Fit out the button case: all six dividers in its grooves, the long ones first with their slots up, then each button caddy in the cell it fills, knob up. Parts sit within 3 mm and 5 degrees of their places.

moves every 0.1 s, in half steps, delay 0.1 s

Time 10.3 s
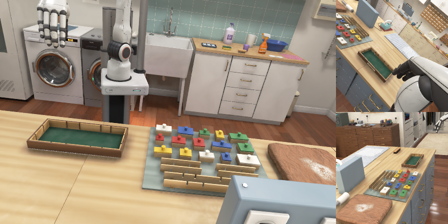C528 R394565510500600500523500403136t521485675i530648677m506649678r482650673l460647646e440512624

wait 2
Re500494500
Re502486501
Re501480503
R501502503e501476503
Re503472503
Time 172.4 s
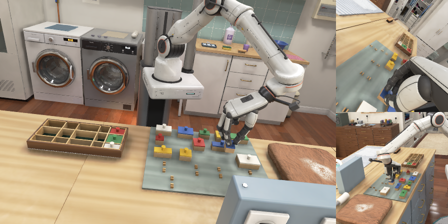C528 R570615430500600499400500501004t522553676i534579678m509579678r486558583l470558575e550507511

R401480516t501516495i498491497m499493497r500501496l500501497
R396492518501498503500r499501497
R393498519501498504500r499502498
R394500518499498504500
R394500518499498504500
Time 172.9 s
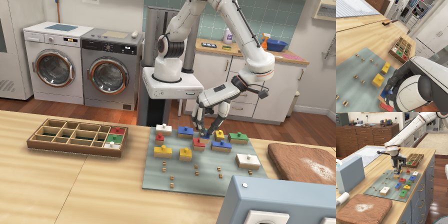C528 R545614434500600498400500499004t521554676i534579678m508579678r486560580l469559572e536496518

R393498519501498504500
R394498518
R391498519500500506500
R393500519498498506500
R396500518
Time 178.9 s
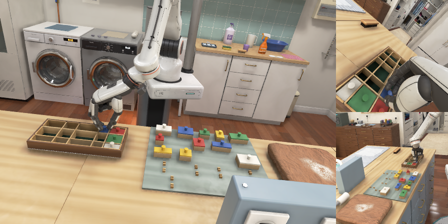C528 R453628446495600498401494490013t521549676i534583678m508584678r486561579l469559572e504490524

Ri500502500r500495505l501496504
R502494501t501500500r500497508l501498507
R506474502t500499500r500499505l501499504
R518458504r500500503l501500503
R546460508r500500503l500500502
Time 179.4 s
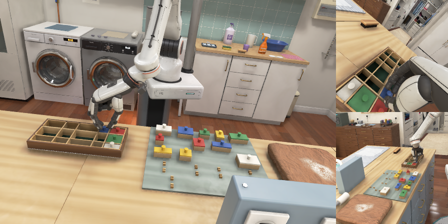C528 R455623446494600498401494490017t521548676i534586678m508585678r486557587l469556579e506488527

R575474510l500500502
R592486509501502498500i500499500r500500503l500500502
R602496511501504498500r500500503l501500502
R604500512501504496500r500500503l501500502
R602500511r500500503l501500503
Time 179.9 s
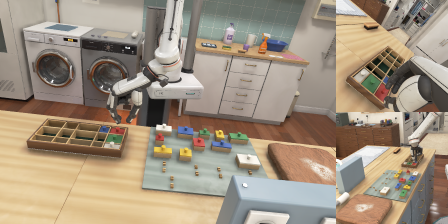C528 R476620449494600498401494492017t521547676i534585678m508586678r486557591l470556582e513486533

R603500513501502496500
R603502513501502496500
R602502511502502494500
R602500511502504494500
R602500511
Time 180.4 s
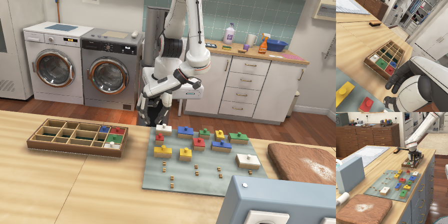C528 R507620453495600498400495495017t521547676i534585678m508586678r486557594l470556584e521486533

R604500512502502494500
R604500512502502494500
R602500513502502494500
R602500513502502494500
R602500511502504494500
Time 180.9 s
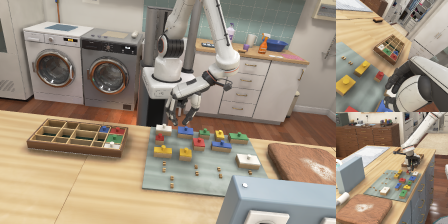C528 R533620456497600498400497497017t521547676i534585678m508586678r486557594l470556584e531489530

R602500511
R602500511501502496500
R600500512502502494500
R594502510500502494500
R584504509499502496500
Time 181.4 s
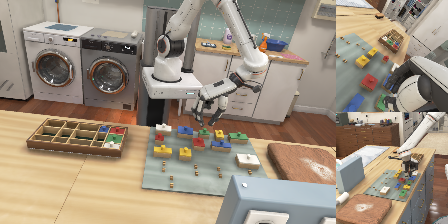C528 R561620459499600499400499500017t521547676i534585678m508586678r486557594l470556584e543494527

R568510507501502496500
R545520505
R525524502
R508514501
hold
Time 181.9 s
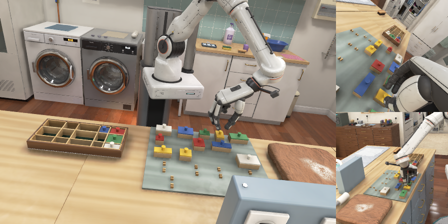C528 R575624461500600499400500501017t521547676i534585678m508586678r486557594l470556584e550498524

hold
hold
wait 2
R495498502
hold
hold
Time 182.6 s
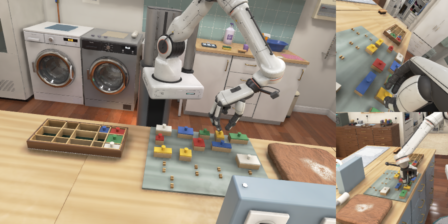C528 R575624461500600499400500501017t521547676i534585678m508586678r486557594l470556584e549498524

hold
R497504501
R496510501
R496516501
R497518501
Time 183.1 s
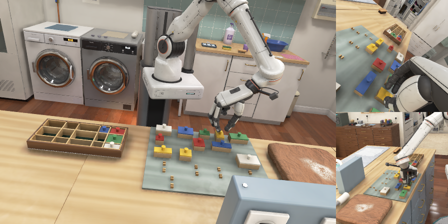C528 R575626461500600499400500501017t521547676i534585678m508586678r486557594l470556584e550499524

R497516501
R497512501
R497506501
hold
hold
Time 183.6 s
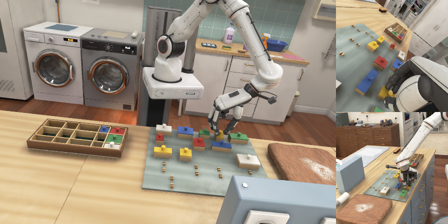C528 R575629461500600499400500501017t521547676i534585678m508585678r486557594l470556584e551500523

Rt500504500i500494500m500496500
hold
Ri500494499m501496500
Rt500504500i499494499m501495500
Rt500499500i500494500m500495500
Rt500503499i499499500m500499499
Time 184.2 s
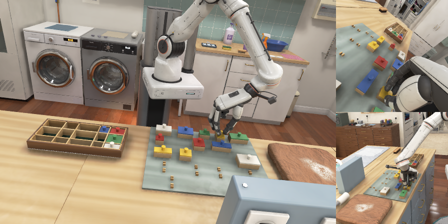C528 R575629461500600499400500501007t521550677i534578678m509580678r486557594l470556584e551500523

Rt501510496i499497498m499497497r500501496l500500497
Rt502518494i498496497m499495496r500500496l501500496
R497490501i498494497r500500496
R497472501i498493497m500493497r500500496l501501496
R491450501i498492497r500500496
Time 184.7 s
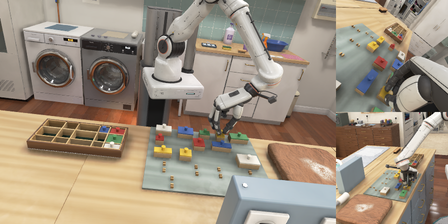C528 R575626461500600499400500501004t522553675i533578677m509580677r486557588l470557579e550499523

R482432498r500501496l501501497
R457436491r500501496l500501497
R424458486499500502500
R402480482t501514496r499501496l500501497
R397492480
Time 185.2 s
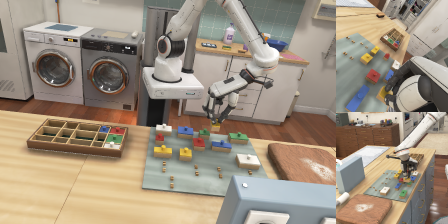C528 R560614457501600499400501501004t522553675i533578677m509580677r486558583l470558575e539491529

R397498480501500504500r499501497l500501497
R395500480
R395498480499498504500r500502498l500501499
R395498480499498504500
R395498480498500506500
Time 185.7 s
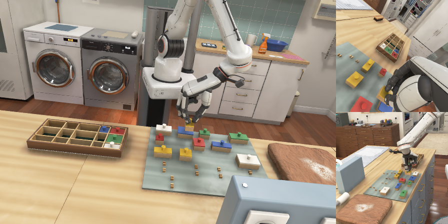C528 R529614451499600500400499499004t521553676i533578677m509580677r486560580l469559572e528488530

R395500480498500506500
R395500480
R395500480498498506500
R397500480
R397500480
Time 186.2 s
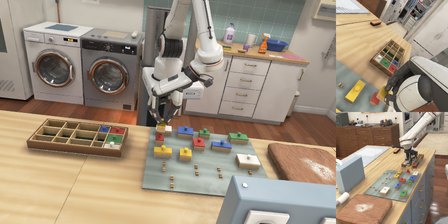C528 R504614445497600499400497498004t521553676i533578677m509580677r486560580l469560572e520487530

R395498480498500506500
R397498478
R397500478
R397500480498498506500
R399500481
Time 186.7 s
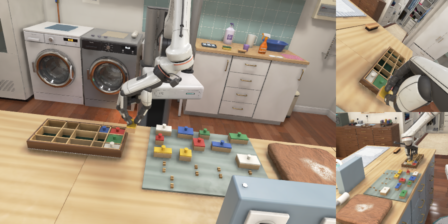C528 R475614438496600499400496498004t521553676i533578677m509580677r486560580l469560572e512488526

R403500480
R415504483
R429512485496500505500
R450520491
R473528497499500504500
